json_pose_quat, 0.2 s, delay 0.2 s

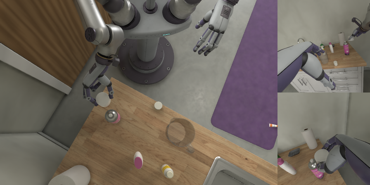R 547 -285 233, 69 19 -70, 26 -96 0, 46, tips 17 19 137, 25 82 138, 6 82 138, -11 28 71. L 361 116 291, 21 -43 -88, -91 23 -33, 106, tips 17 12 136, 28 -115 137, 5 -116 138, -18 -116 134. Camera 688 -160 1054, -18 2 -98, 12 99 0
{"right": {"position": [0.547, -0.285, 0.233], "rotation": [0.053, -0.915, -0.121, -0.382], "gripper": 0.046, "thumb": [0.017, 0.019, 0.137], "index": [0.025, 0.082, 0.138], "middle": [0.006, 0.082, 0.138], "ring": [-0.011, 0.028, 0.071]}, "left": {"position": [0.361, 0.116, 0.291], "rotation": [0.041, 0.570, -0.784, 0.242], "gripper": 0.106, "thumb": [0.017, 0.012, 0.136], "index": [0.028, -0.115, 0.137], "middle": [0.005, -0.116, 0.138], "ring": [-0.018, -0.116, 0.134]}}

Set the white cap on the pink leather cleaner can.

{"right": {"position": [0.549, -0.294, 0.230], "rotation": [0.050, -0.914, -0.119, -0.384], "gripper": 0.032, "thumb": [0.017, 0.030, 0.135], "index": [0.024, 0.075, 0.137], "middle": [0.005, 0.077, 0.136], "ring": [-0.011, 0.028, 0.070]}}
